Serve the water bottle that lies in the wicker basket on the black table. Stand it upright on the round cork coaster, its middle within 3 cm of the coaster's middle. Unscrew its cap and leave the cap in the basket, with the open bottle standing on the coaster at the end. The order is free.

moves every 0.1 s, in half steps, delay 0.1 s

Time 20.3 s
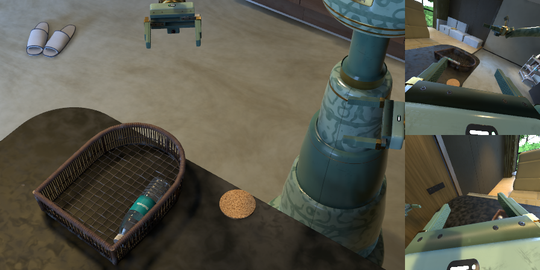C547 R481745559504507400400501496110e524709660 L582768518403506524523490597110e670726556

hold
R498506497502500499500 L497504500
R494516492508500497500 L493510497499502498500
R488534479517498493500 L486520495498504497500
R481554467525498487500 L477532492496504495500
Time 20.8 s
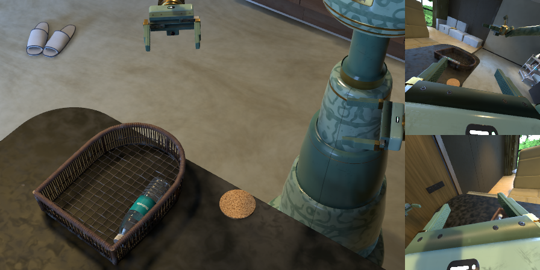C547 R480747558505511401400503496110e523709659 L581769518403507524524490597110e669726555

R474574457533498484500 L470544489496506495500
R468586452539498482500 L465552489494506495500
R467590450543500481500 L466554490494508495500
R467586455542502482500 L469548491495506494500
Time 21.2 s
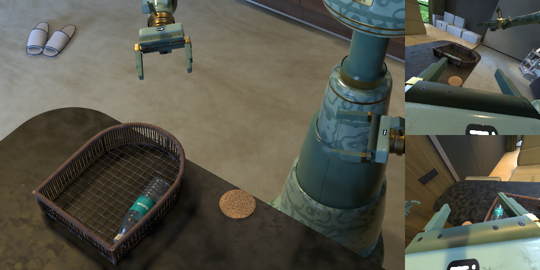C547 R474763549509532406401516496110e514708648 L575779516405511528527493596110e661726548

R472574461537502486500 L476538490495506494500
R477562468532502489500 L481532494
R484544477524502492500 L488522497498504497500
R491526487516502496500 L492514499
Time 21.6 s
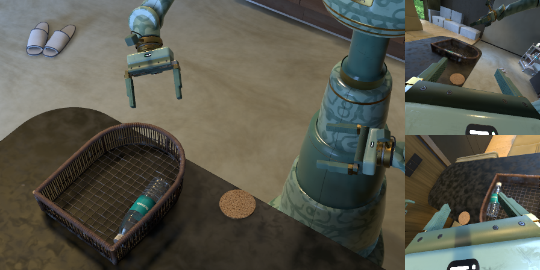C547 R469778541513553416404526502110e506706628 L570787514406514531531494595110e650725538

R496512495509500499500
R499504498
hold
hold
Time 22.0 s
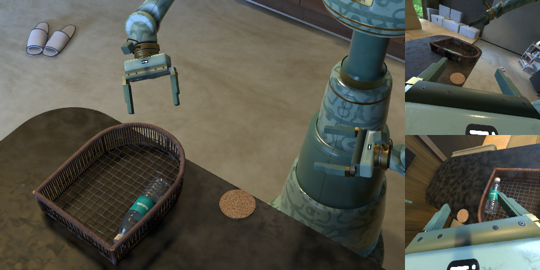C547 R468780539513557419404528504110e505706622 L569788514406515532532495595110e647724535

hold
hold
hold
Re497504507 Le508510511
hold
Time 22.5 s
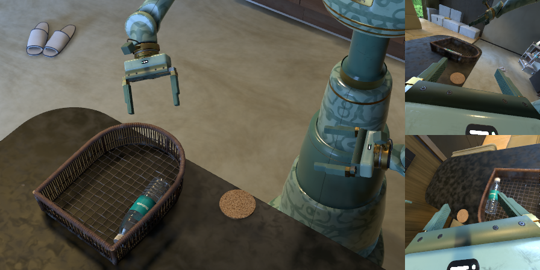C547 R468780539513557419404528504110e505706622 L569788514406515532531495595110e647724535

Re496508515 Le514518517
Re496510518 L500498500e517520517
Re494512519 Le521526519
Re491510519 Le520524518
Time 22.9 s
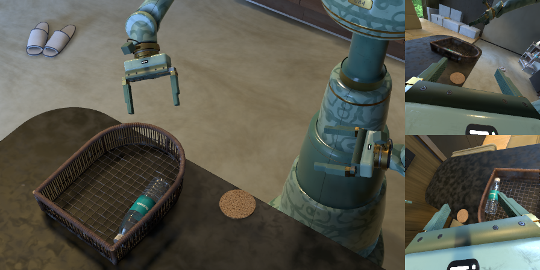C547 R468780539513557419404527504110e504707624 L569788514407515532531494595110e650727538

Re492512520 Le518526519
R500498500e491514521 L502500499500500500500e520528518
Re489514523 Le520530518
Re489514523 Le523532518
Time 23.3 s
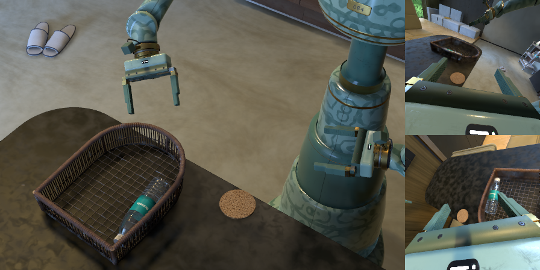C547 R468780539513557419404527504110e502711630 L569788514407516532531495595110e655734542

Re489516523 L500498500500500500500e522534516
Re489516523 Le522534516
Re486516522 Le522536514
Re486516522 Le522538514
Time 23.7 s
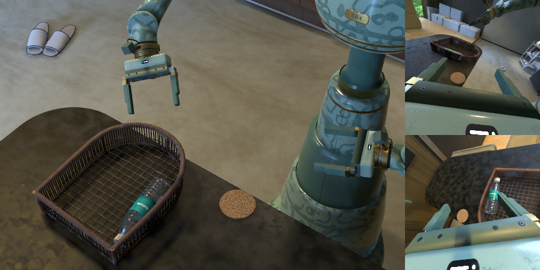C547 R468780539513557419404527504110e500713633 L569788514407516532531494595110e658740545

Re486518522 Le523540511
Re486518522 Le523542511
Re485516521 L500498500e521542509
Re485516521 Le520542508
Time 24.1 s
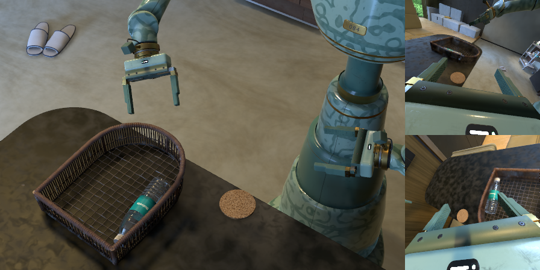C547 R468780539513557419404527504110e497717638 L569788514407516532531494595110e663748547

Re486516518 Le519542506
R500498500e486516518 Le520542503
Re487516517 L500498500e518542502
Re486516515 Le517542500
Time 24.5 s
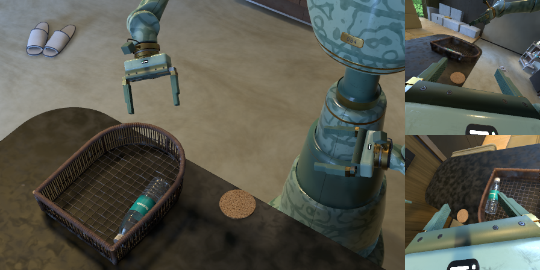C547 R468780539513557419404527504110e494720642 L569788514407516532531494595110e667757548

Re488516514 Le516542498
Re488516514 Le516542498
R500498500e489516513 Le515540497
Re489516513 Le512540496
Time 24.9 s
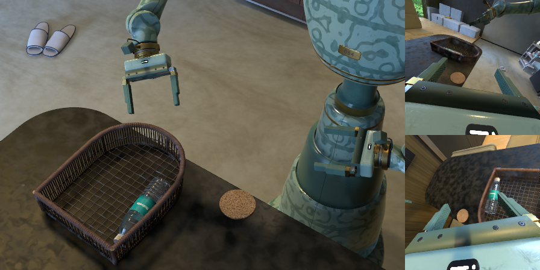C547 R468780539513557419404527504110e491723645 L569788514407516532531494595110e670765548

Re490516510 Le511540495
Re490516510 Le513540493
Re490516510 Le511540492
Re491516509 Le510540490
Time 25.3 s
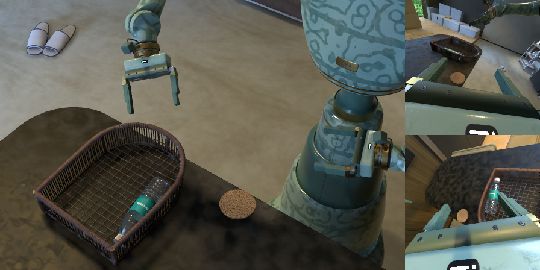C547 R468780539513557419404527504110e488727647 L569788514407516532531494595110e674776546

Re491516509 Le510540490
Re491516509 L500500500e507540490
Re493516507 Le506540488
Re493516507 Le508538487
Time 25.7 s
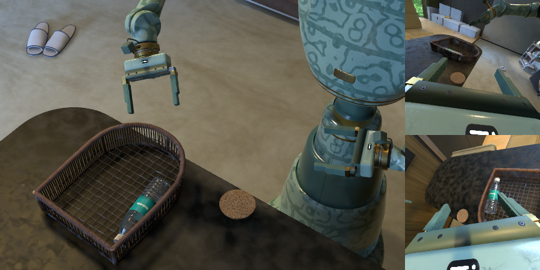C547 R468780539513557419404527504110e487730649 L569788514407516532532494595110e675782545

R500500500e495516506 Le507538485
Re495516506 Le505538486
Re495516506 Le504538485
Re495516506 Le503538483
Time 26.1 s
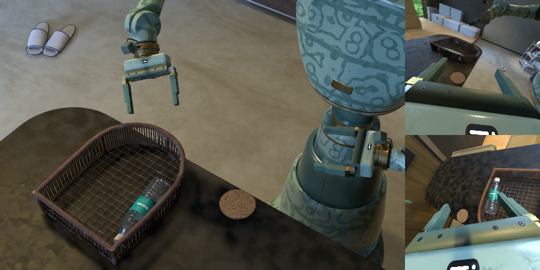C547 R468780539513557419404527504110e486733650 L569788514407516532532494595110e676790542

Re496516505 L500500500e503540483
R500500500e496518505 Le502540482
Re496516505 Le500540480
Re496516505 L500500500e500538480
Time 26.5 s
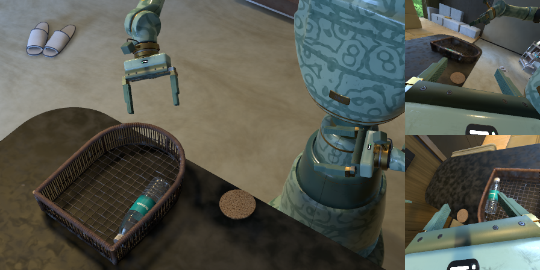C547 R468780539513557419404527504110e485736651 L569788514407516532532494595110e677798538

Re498514504 Le500532483
Re498512501 Le499526486
R500500500e498510501 Le499522488
Re498508501 Le499520488
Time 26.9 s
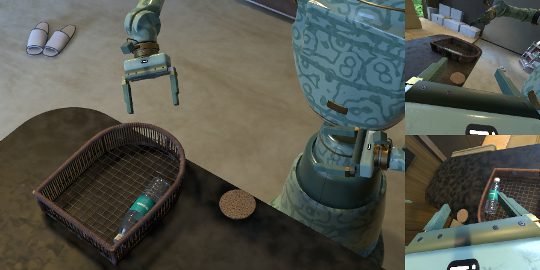C547 R468780539513557419404527504110e484739652 L569788514407516532532494595110e677805534

Re498508501 Le499518488
Re498508501 L500502500e500516490
Le499514491
hold
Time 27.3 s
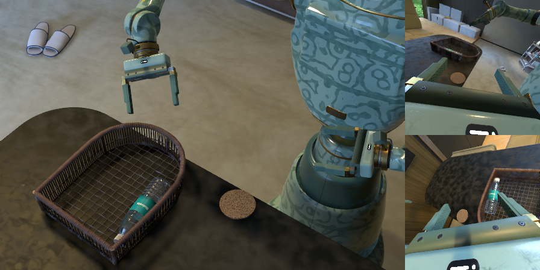C547 R468780539513557419404527504110e484741652 L569788514407516532532494595110e677809532

R500500500e500504500 L500500500e499508496
R500502500500502500500 Le499506496
hold
R500500500
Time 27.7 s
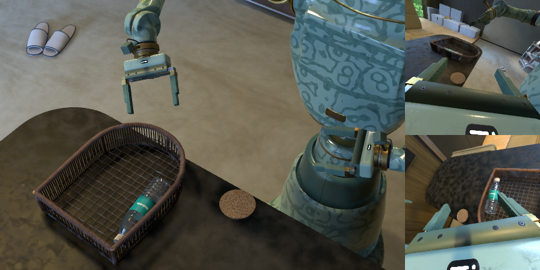C547 R468780539513557419404527504110e484742652 L569788514407516532532494595110e676811530

hold
hold
hold
R498508497503500498500 L497508500499500498500
R494518492509500496494 L490516497
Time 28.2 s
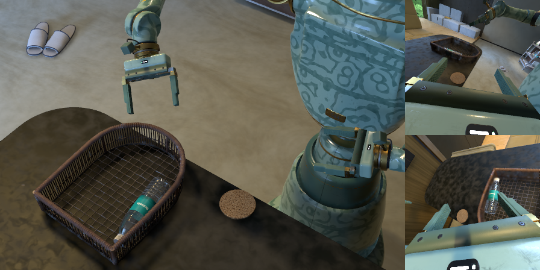C547 R468780539513557419404527505110e484741652 L569788514407516532532494595110e676811530

R486538481520502493500 L481530494498504497500
R481560470527504490492 L473544490495506496500
R471582457538506488500 L466556487494508495500
R465594451545508487493 L462564488494508492500e460510489
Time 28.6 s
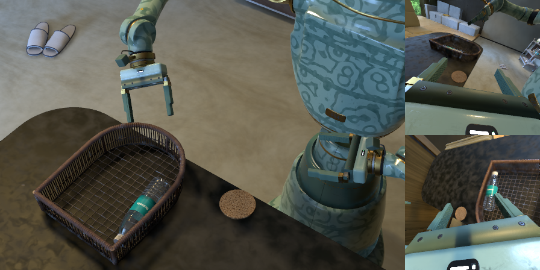C547 R465788536515566426406532509097e481752644 L566794513408518534534496594110e674812529

R465596449548512488500 L461566486494508492500e459510490
R467596450549512489494 L461568486493508493500e459506488
R467586455544512493500 L463566487493510493500e459504485
R469578461541510495497 L463566487494510492500e457502484
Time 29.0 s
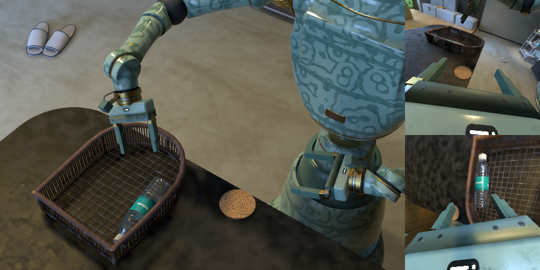C547 R457810524519587454411535529084e478764612 L556809510412525540540499591110e663813526

R475564469533510498500 L467560489495508494500e461502486
R480548475526508498500 L471550491495506494500e466500490
R485530486517506500500 L481536494496504495500
R493516493510504500500 L488520497
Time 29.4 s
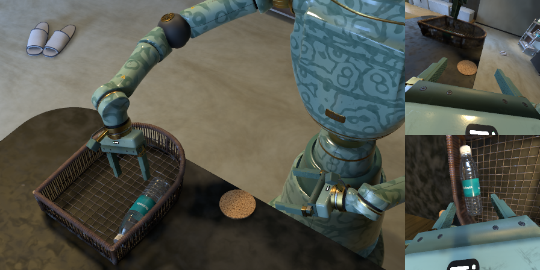C547 R453822518520594473414530541081e481763592 L549821507415530544546500589110e655813523

R496508498 L496510498499502498500
R500502500501500502500 L500502500
hold
hold
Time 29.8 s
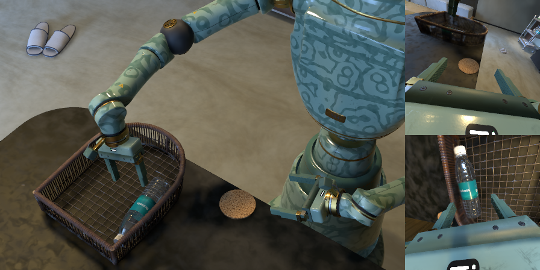C547 R452824517519595475414528543081e482763590 L548823507416531545547500588110e655813522

hold
hold
R503512493500502500500
R508524487499502498500
R515542479499502498500
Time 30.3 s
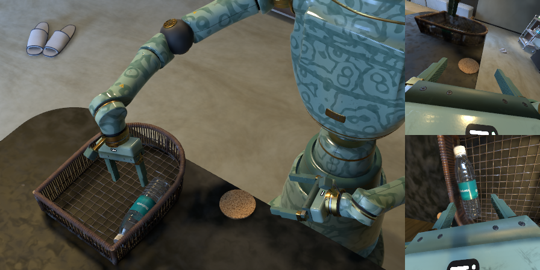C547 R452825517519595475414528543081e482763589 L548823507416531545547500588110e655813523

R517554476498502497500
R518560477
R516558481499502498500
R512544486
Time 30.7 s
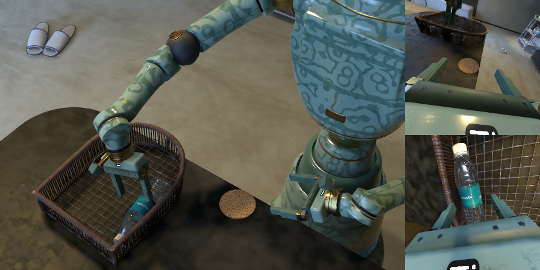C547 R455835512521594474416531544081e487767582 L548823507416531545547500588110e655813523

R507530490
R505526494
R503526498
R500524500503500508500
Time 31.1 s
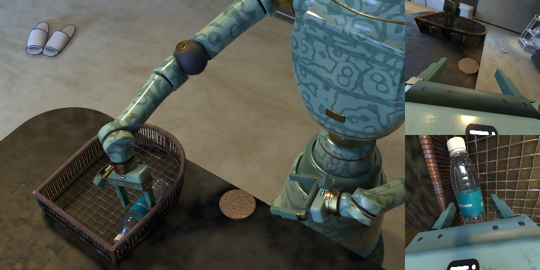C547 R457843510521594474416531545081e492769576 L548823507416531545547500588110e655813523

R497520502509500516500
R494518505511500522500
R492518506511500522500 L500500500
R492514506508500514500
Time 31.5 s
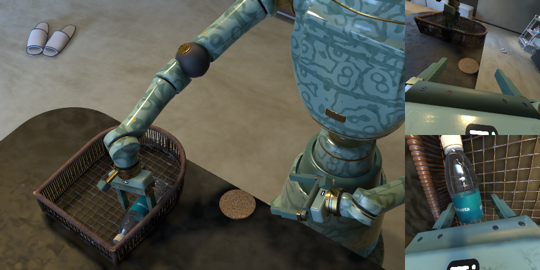C547 R456848510511597478413520546081e492771577 L548823507416531545547500588110e655813523

hold
hold
R500498500501500502475
hold
